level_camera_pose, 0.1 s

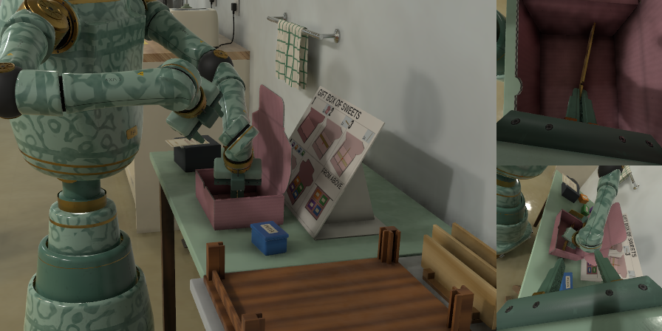R -77 355 1403, 23 55 80, 57 -75 35, 56. L -19 598 1621, -1 90 44, 100 1 2, 2. Base. Camera 1412, 0 30 95, 100 -1 0
R481589601523555580557425535056 L495650655499590544600501502002 B500500500

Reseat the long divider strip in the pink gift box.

L495652655500590544600500501000
